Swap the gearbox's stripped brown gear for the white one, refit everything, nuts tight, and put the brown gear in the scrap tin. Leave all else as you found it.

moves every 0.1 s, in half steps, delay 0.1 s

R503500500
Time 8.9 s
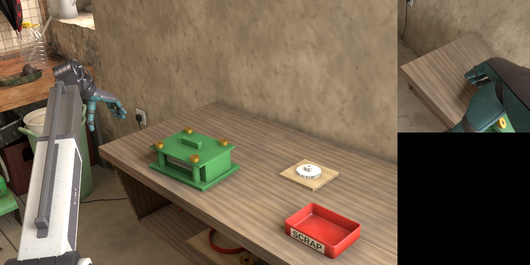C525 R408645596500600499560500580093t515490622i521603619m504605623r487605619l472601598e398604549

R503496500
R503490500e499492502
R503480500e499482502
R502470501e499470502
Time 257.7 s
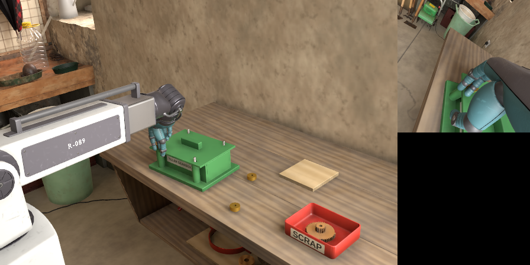C525 R454661568500600500459500591034t515522622i524572623m506569622r492531578l482532570e455608524

R482502534m501507502
R500500537m501509503
R513500534m500509503
R523502532
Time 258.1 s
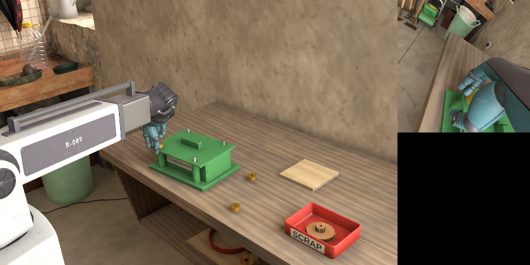C525 R449661574500600500458500591036t515522622i524573623m508572623r492531578l482532570e452608529

R524502531500496500500
R516500521500466500500m499497499
R506500508500436500500m500496499
R502500501500422500500
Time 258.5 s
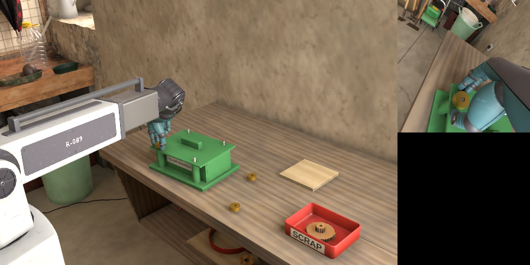C525 R453661580500600500449500586039t515522622i524573623m507577624r492531578l482532570e457608537

R503500500500420500500m500498499
R503500500500418500500
R503500500499422502500
R502498501499452502500
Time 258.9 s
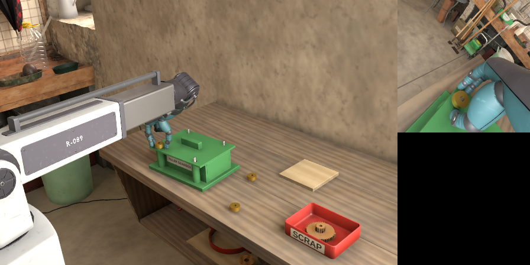C525 R453661580501600501409501542037t515522622i524573623m506573623r492531578l482532570e467609550

hold
hold
R501500498
Rt500501500i500496500m500498500
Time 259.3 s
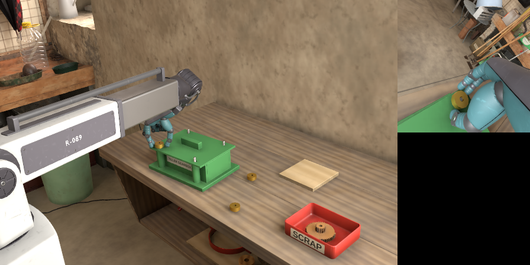C525 R453661580500600500402500522037t515522622i524573623m506573623r492531578l482532570e468609556

Rt500504500i500492500m500495500
R501502498
R501502498500502500500t500504500i500492499m500495500
R503502500500504500500t500504500i500496499m500495500
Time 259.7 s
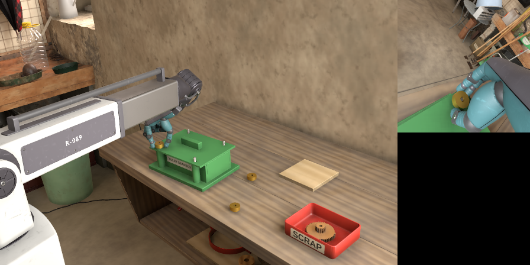C525 R453662580500600500403500522028t515525622i524567623m506569623r492531578l482532570e468609556

R503502500500506500500m500495500
R503500500500508500500t500504500i500499500m500499500
R503500500500520500500t501505499i499496500m500497499
R503500500500538500500t502519494i498489498m499490496r500499497l501499498
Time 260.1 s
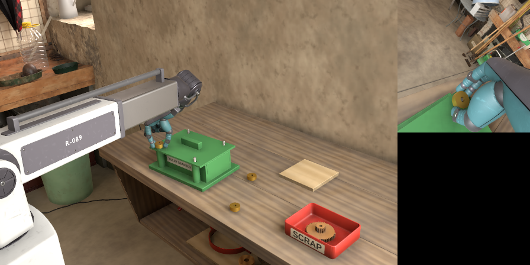C525 R453662580500600500404500529024t515527622i524566623m506567623r492531578l482532570e468609555

R501502498500564500500t504530486i497481494m499483492r500499496l501499496
R501500498500590500500t505530486i497481494m499483492r500499496l502499496
R501500498502600501500t506533484i497480493m499483492r500499496l502500496
R501500498503602500500r500499496l502500496
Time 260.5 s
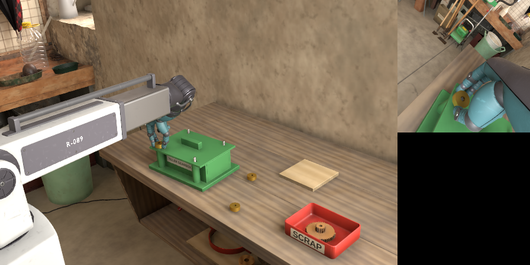C525 R453662580500600499433501574020t513530621i524565623m506565622r492530574l483531566e463609544

R500500500501602498500r500499496l501499496
R500500500500600500500r500499496l501499496
R502498501503582500500t508532484r500499496l500499496
R502498501501562498500
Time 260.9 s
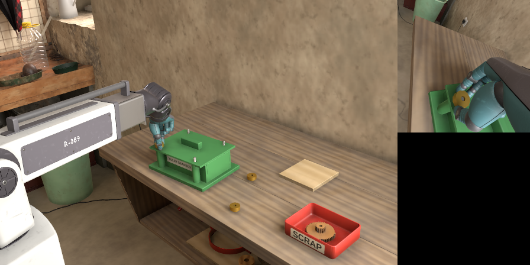C525 R453662580499600499501501600019t511530621i524564623m504565622r492529570l484530561e447609531

R503498500501554498500t512532484m501482492r500499496l500500498
R503498500501552498500
R503498500500540500500t514532484r500500496l500501498
R503498500500526500500
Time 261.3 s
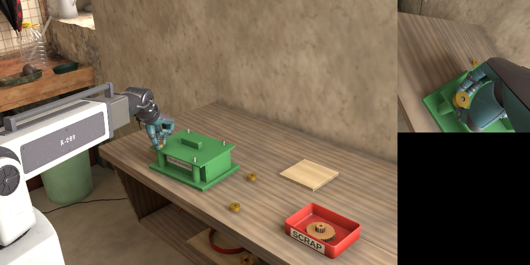C525 R453662580500600500536500593019t508530621i525563622m506565623r492528567l483530558e436609530

R503498500500520500500t516532484
R503498500500518500500t518533483r500501498
R503500500500518500500
R501498498500520500500t520533483m498480491r500501498
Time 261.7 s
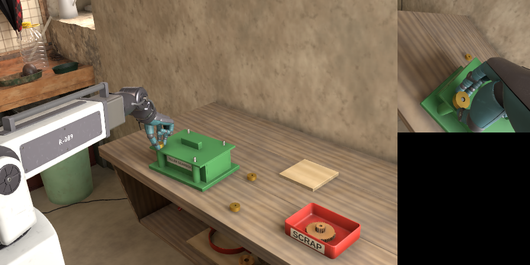C525 R453662580500600500551499586019t506530620i525562622m507566623r492528565l483531556e433609531

R501498498499520502500
R504500498499520502500t521534482m498479490
R505500497500520500500t515533483
R505500497500520500500
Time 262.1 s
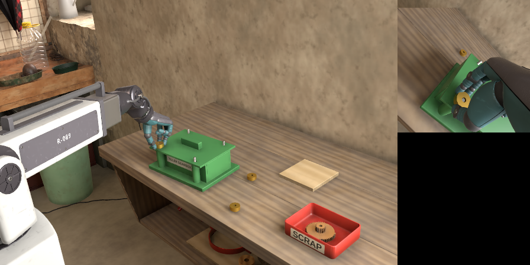C525 R453662580500600501562500578019t516530621i524561622m507567623r492529564l483531556e430609533

R503500500500498500500
hold
hold
hold
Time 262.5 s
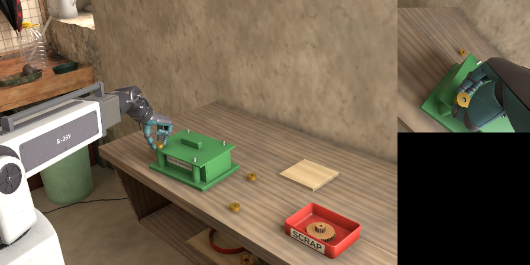C525 R453662581500600501562499578019t517530621i524561622m507566623r492529564l483531556e429609533

hold
R505500497499480502500t507526489i497488497m499484493
R507500495497460500500t503509497i499496499m499494498r500500499
R507498495500460500500t499499500i500499500m500501500r499500500
R505500497500468500500i500499499r499500500
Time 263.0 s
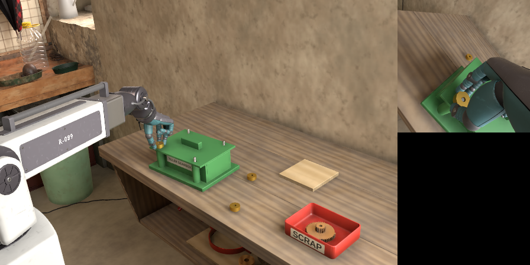C525 R453662580500600500546500589020t520530621i524563623m506566623r492529564l483531556e433609532

R504500498500480500500t497499500i500499499m501502500r500500499
R504496498t498499500i500499499r501500500
R503478500t498497500i500501500m500503500
R504456498t498492499i499506500m500506500r500500503l500499504
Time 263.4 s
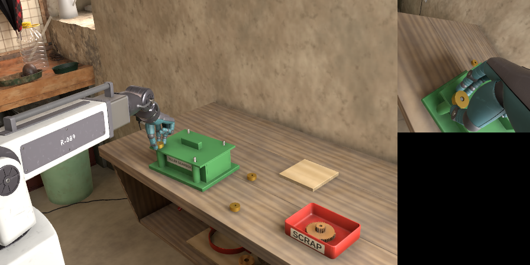C525 R453661580500600500536500593025t518527622i525566622m507568623r493529564l483531556e436608530

R522446492500504500500t498489499i499512500m499509500r499500503l499500505
R546446486500508500500t499493500r499501509l499501510
R575468477500512500500t499497501i500506501m500503500l500501506
R598494470500514500500i500501501r499501505
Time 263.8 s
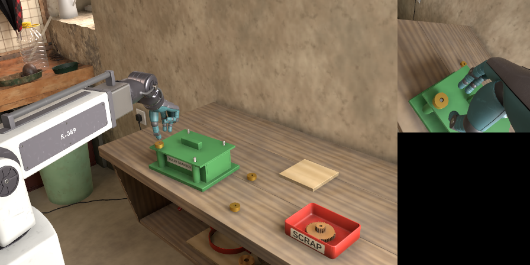C525 R458651578500600500538500592043t516518621i524575622m506576623r492529569l482531561e440600529

R609510467500514500500m500499500r499501503l500500505
R611516465500514500500t500501500r500501503
R608518465500514500500r500501503
R608518465498514499500r500501502l500501502
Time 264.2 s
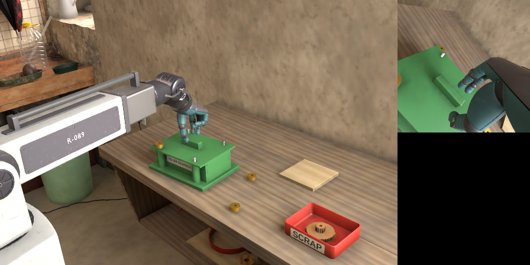C525 R483652571500600500549500587043t515518622i524576623m506576623r492531576l482531568e456600525

R609518467498514499500l500501502
R607518467500514500500
R607520467500516500500
R602526469500516497500
